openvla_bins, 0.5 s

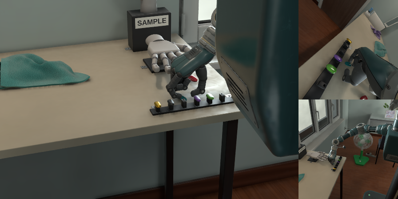R 94 -4 1163, -6 86 50, -93 13 -34, 13, tips 17 27 106, 17 67 108, 6 43 74, -10 40 64, -21 39 59. Base. Camera 534, -2 -89 -46

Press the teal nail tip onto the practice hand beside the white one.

117 128 124 135 95 99 14 128 132 128 128 122 128 128 128 128 128 128 129 128 128 129 128 128 128
